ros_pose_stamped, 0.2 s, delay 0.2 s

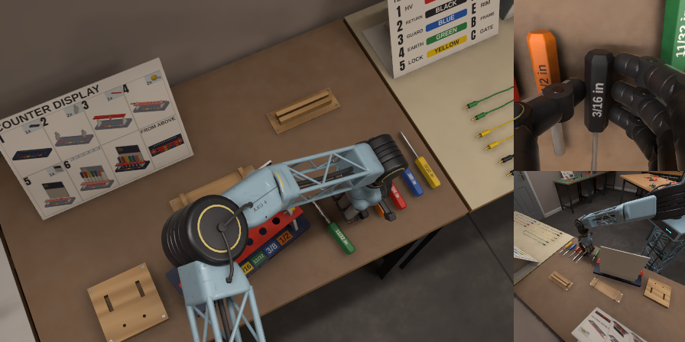R 787 12 844, 0 3 -100, -68 73 2, 23, tips 0 -25 175, 30 21 178, 0 21 178, -30 21 178. Base. Camera 207 113 2275, 38 11 -92, 30 -95 1
pose: {position: {x: 0.7874, y: 0.0119, z: 0.8438}, orientation: {x: -0.365, y: 0.931, z: 0.012, w: 0.005}}
gripper: {position: 0.0229}
thumb: {thumb_x: 0.0000, thumb_y: -0.0249, thumb_z: 0.1752}
index: {index_x: 0.0303, index_y: 0.0212, index_z: 0.1778}
middle: {middle_x: 0.0000, middle_y: 0.0212, middle_z: 0.1776}
ring: {ring_x: -0.0303, ring_y: 0.0212, ring_z: 0.1776}
base: {forward: 0.0000, left: 0.0000, turn_left: 0.000}

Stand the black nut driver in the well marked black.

pose: {position: {x: 0.7755, y: 0.0177, z: 0.8789}, orientation: {x: -0.222, y: 0.956, z: 0.170, w: 0.082}}
gripper: {position: 0.0083}
thumb: {thumb_x: 0.0000, thumb_y: -0.0031, thumb_z: 0.1660}
index: {index_x: 0.0303, index_y: 0.0099, index_z: 0.1743}
middle: {middle_x: 0.0000, middle_y: 0.0109, middle_z: 0.1743}
ring: {ring_x: -0.0303, ring_y: 0.0109, ring_z: 0.1742}
base: {forward: 0.0001, left: 0.0000, turn_left: 0.000}
